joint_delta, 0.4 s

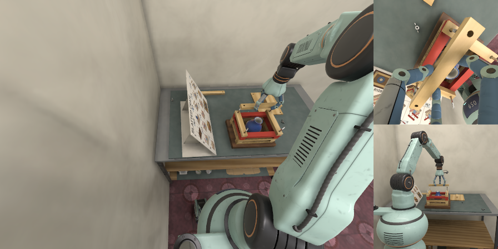R joints 23 28 94 1 55 156, 478 -210 218, -2 -1 -100, -100 0 2, 57, tips 0 -12 146, 42 26 147, -41 25 147. Torso joints 319. Base. Camera 38 207 737, 54 -3 -84, -5 -100 0

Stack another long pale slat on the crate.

R490519485498500511485t500506497i500496500m501496500 B500500500
